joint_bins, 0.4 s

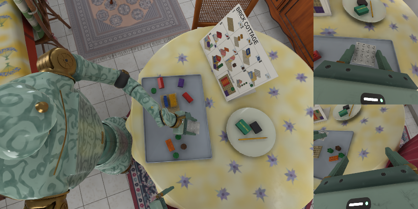R joints 5 59 -10 129 58 -62 -141, 464 -297 166, 72 26 -64, 34 -94 0, 110. L joints 40 11 -51 90 19 -73 -115, 589 31 89, 77 -17 -61, -20 -98 2, 63. Torso joints 306. Base. Camera 384 -83 1039, 2 25 -97, 100 -6 1

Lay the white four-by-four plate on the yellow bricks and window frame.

128 128 128 128 128 128 128 255 96 158 148 190 134 86 149 122 128 128 128 128
